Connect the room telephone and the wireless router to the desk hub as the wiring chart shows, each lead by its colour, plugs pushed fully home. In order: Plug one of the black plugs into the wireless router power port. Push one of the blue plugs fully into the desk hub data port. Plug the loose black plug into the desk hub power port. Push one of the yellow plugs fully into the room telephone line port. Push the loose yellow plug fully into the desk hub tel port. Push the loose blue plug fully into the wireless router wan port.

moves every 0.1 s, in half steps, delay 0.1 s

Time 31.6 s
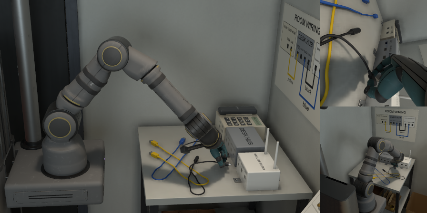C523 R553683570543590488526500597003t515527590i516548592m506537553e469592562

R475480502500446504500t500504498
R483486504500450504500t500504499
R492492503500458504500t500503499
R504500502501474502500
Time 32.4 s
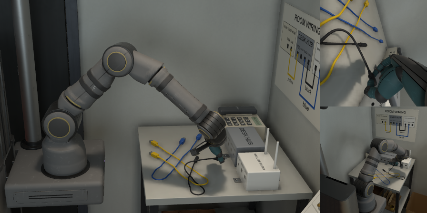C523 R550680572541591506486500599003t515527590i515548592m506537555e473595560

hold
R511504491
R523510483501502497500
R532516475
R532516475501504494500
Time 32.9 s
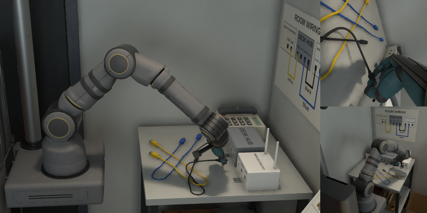C523 R553682569542590506486500599003t515527590i515548592m506537555e475598559

R527510483
R519504493
R516500499
R513498501
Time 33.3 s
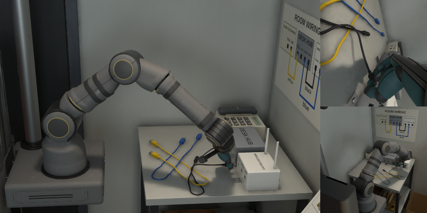C523 R557683567544590506488500599003t515527590i515548592m506537555e478600558

R513498501
R512500500
R509500499
hold
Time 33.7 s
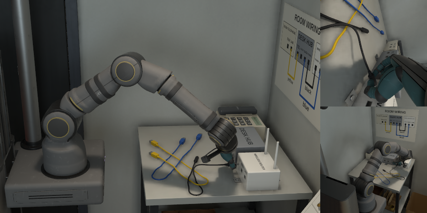C523 R559683568544590506488500599003t515527590i515548592m506537555e479601558

hold
Rt500504499
Ri501495497m500500499
Rt500505498i501494497
Rt501508497i502492496
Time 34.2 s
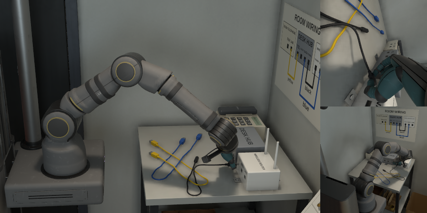C523 R559683568544590506488500599003t515527590i515548592m506537555e479602558

R504500500t502514493i503487492
R507500500t502519490i504483488
R507500500i504482487m500501499
R509498499t502519489
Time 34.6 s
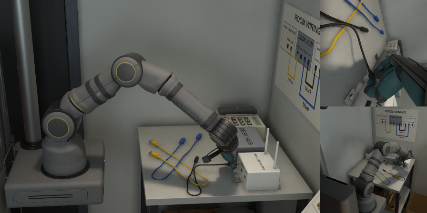C523 R559683568544590506488500599002t516528590i515548592m506537554e479602558

R511498498
hold
hold
hold
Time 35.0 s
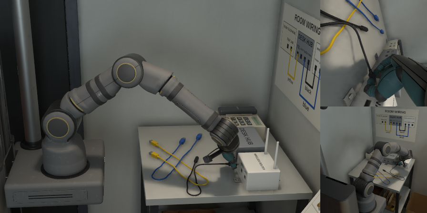C523 R560683568544590506487500599002t517529590i515548592m506538553e480603558

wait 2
R507498496
R508498495
R511498495
R515498493
R517498494
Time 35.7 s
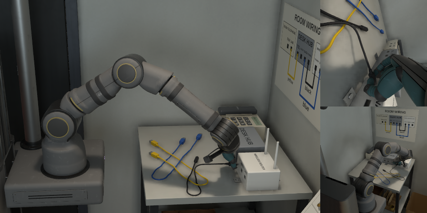C523 R560683568544590506487500599001t517529590i515549592m506538553e480603558

R517498494t499517490i504481486
R517498494
R519498493
R520498494
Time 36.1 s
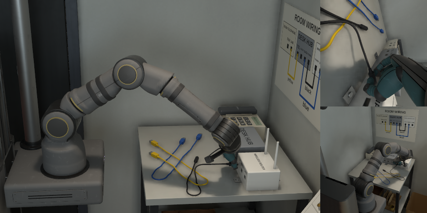C523 R561683568544590506487500599001t518530589i516549592m506538553e481604558

hold
hold
hold
R505496497500500500500
R501496497t500513493i502485491
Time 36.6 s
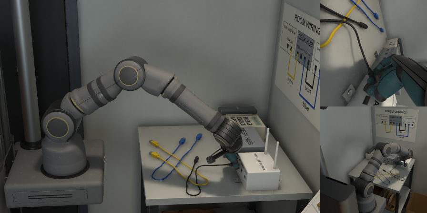C523 R562684568544590506487500599001t517530589i516549592m506538553e481605558

R499496498t500505498i501494497
R497498499t500499500i500501500
Rt500499500
Rt500498500i500501500
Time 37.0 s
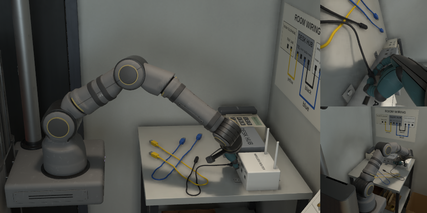C523 R562683568544590506487500599003t517528590i516550593m506538553e481604558

Rt500498499i500502499
Rt500498499
Rt500498500
Rt499499501i499502500m500499502
Ri499501500m500499505
R497496499t498497501i499504500m500499506
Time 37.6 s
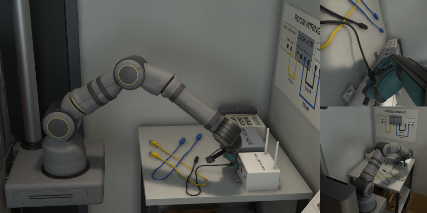C523 R562683568544590506487500599007t517526589i516553592m506538554e481604558

R489480502t498496501i499504500m500499506
R481464507499498498500
R473464532499480498500t499498500m500500503
R466476559500462500500
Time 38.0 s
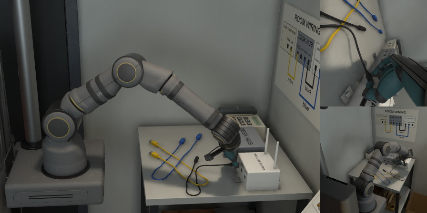C523 R560680568544590506487500599012t515522591i515557592m506536561e478600559

R460490587500446500500
R457496603500440500500
R452498615500438500500
R452500623499438503500
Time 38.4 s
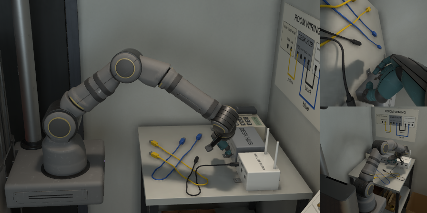C523 R553678582541589517460501592013t515522590i514557592m506536562e478600562

R452500625499438503500
R453502624500436500500
R453504620500436500500
R456506613500440500500
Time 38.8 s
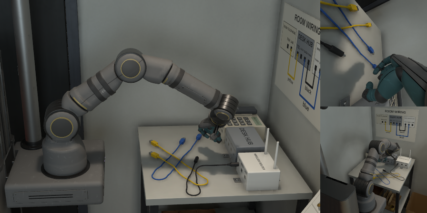C523 R545678604531590531429501570013t515522590i514557592m506536562e479603570

R463508595500448500500
R472508575500458500500
R482506547500472500500
R489504528501484502500
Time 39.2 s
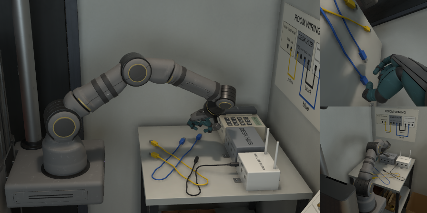C523 R537679622520590539410501543013t515522590i514557592m506536562e482609578

R496500512501492502500
hold
hold
hold
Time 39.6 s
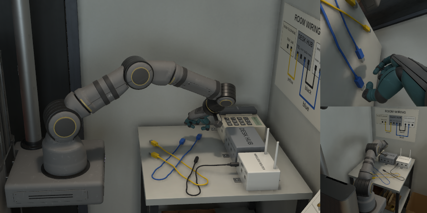C523 R536680626516590541406500535013t515522590i514557592m506536562e483612580

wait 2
R502514503
R505528508
R507544515
R508550516e515534502
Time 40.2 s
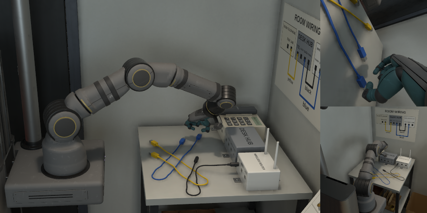C523 R537683627516590541406500535013t515522590i514557592m506536562e484613581

R505544511
R503532505t500503500i500497500
R502518499t500505500i500495500
Ri501495500
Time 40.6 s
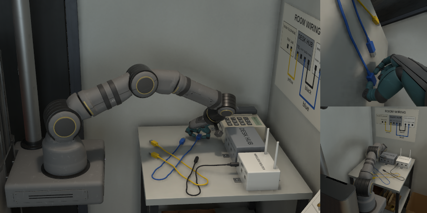C523 R537691629516590541406500535009t515524590i514555592m506536562e486619581

Ri501495500
Ri501495500
Ri500499500
Rt500504498i501495497m500500499
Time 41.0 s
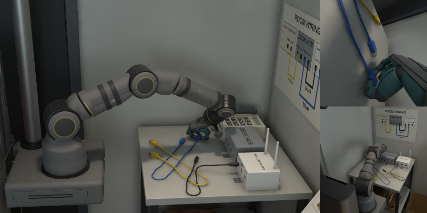C523 R537691629516590541406500535005t515526591i515551592m506536562e486619581

R500502500t501511494i502489493m500500497
Rt502513493i503487492
Rt501508496i502491495m500500497
Rt500506497i501493496m500500497
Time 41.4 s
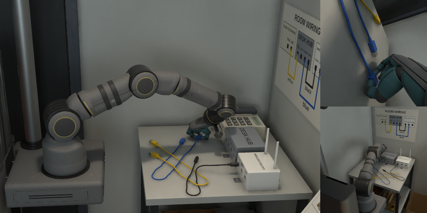C523 R537691629516590541406500535004t515527590i515550591m506537559e486619581

Rt500505497i501494497
Rm500500497
Rt501507497i502492497
Rm500500497
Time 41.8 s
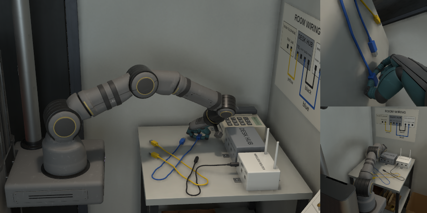C523 R537691629516590541406500535004t515526589i515550591m506537556e486619581

Ri501492497
Rt501509497i501491496
Rt501511495i501489494m500501499
R501496497t501513494i502487493
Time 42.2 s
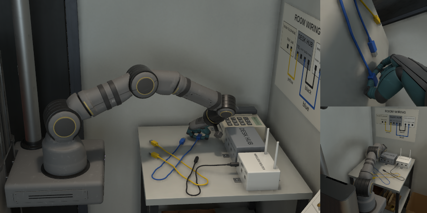C523 R537691629516590541406500535004t515526590i515550591m506537554e486619581

R501478494502502499500t501515493i503486492m500501499
R502458489502508499500t501514494i502487493
R503444479500526500500t501509496i501491495m500501499
R503446467501544502500t501507497i500492496m500500499
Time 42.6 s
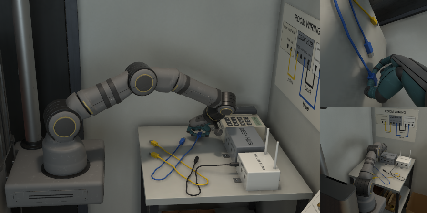C523 R538687628517590541408500538004t515527590i518550592m506538553e486617581

R504456457501558502500
R506468446501564502500
R510478434501564502500t502508496i501491495
R511486424501564502500t502510495i501490493m500500501
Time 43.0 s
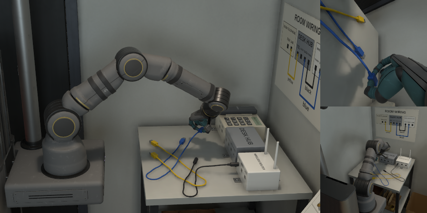C523 R539679621529590533426499567004t514527590i516550592m506538552e479603576

R515494415501564502500t502512494i501488492
R514498413501564502500t502514493i501487491
R513500423500564500500t502515492i502485490
R511500436498562501500t502517491i501484489
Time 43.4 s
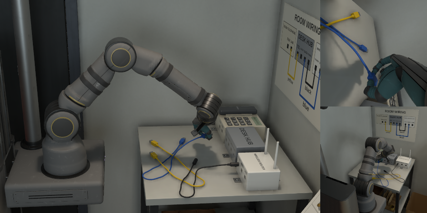C523 R542678606539590520458498591004t515527590i518550592m506538553e472595570

R517506452498554501500
R523510462501540502500
R524512478500524500500t502515492i503486491
R520510490500510500500t501511495i502489494m500500499
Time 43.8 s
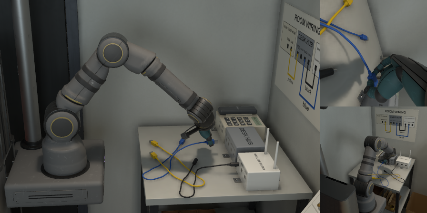C523 R545680596543590507489498599005t515527590i515550592m506538553e468591568

Rt501507497i502492496
hold
hold
R503500498
